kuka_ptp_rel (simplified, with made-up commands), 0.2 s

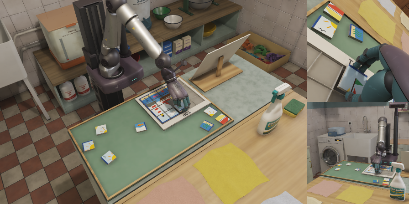R joints -30 17 -14 110 -28 16 42, 547 129 49, 5 0 -100, 100 -1 5, 45, tips 15 17 124, 23 77 125, 6 77 125, -10 42 56, -22 42 51. Torso joints 511. Base. Camera 1216 -446 950, -60 37 -70, 57 82 -5

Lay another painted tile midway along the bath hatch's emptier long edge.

PTP_REL {A1 -0.09, A2 0.01, A3 -0.05, A4 0.01, A5 -0.16, A6 0.01, A7 0.19}
GRIP(30.2)
